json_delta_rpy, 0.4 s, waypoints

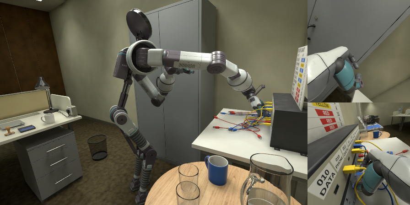R 778 -633 846, 24 -61 -76, -93 -36 -1, 6, tips 25 39 133, 26 77 135, 9 54 93. L 533 -139 1159, 85 -40 -33, -42 -91 0, 7, tips 24 -39 133, 27 -78 135, 9 -54 93. Base. Camera -336 -1244 1251, 38 89 -24, 91 -40 -7

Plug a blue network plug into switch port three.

{"right": {"position": {"x": -4.5, "y": 5.3, "z": -1.2}, "rotation": {"roll": 0.6, "pitch": -1.2, "yaw": -0.7}, "grip": 0.07, "thumb": {"thumb_x": -1.0, "thumb_y": -1.8, "thumb_z": 0.9}, "index": {"index_x": -1.1, "index_y": 0.5, "index_z": 0.2}, "middle": {"middle_x": -0.7, "middle_y": 0.0, "middle_z": 0.2}}, "left": {"position": {"x": 0.8, "y": -0.9, "z": -0.5}, "rotation": {"roll": 0.1, "pitch": 0.0, "yaw": 0.0}, "thumb": {"thumb_x": 0.1, "thumb_y": 0.1, "thumb_z": -0.1}, "index": {"index_x": 0.0, "index_y": -0.1, "index_z": 0.0}, "middle": {"middle_x": 0.0, "middle_y": 0.1, "middle_z": 0.0}}, "base": {"forward": -0.1, "left": 0.1, "turn_left": 0.0}}
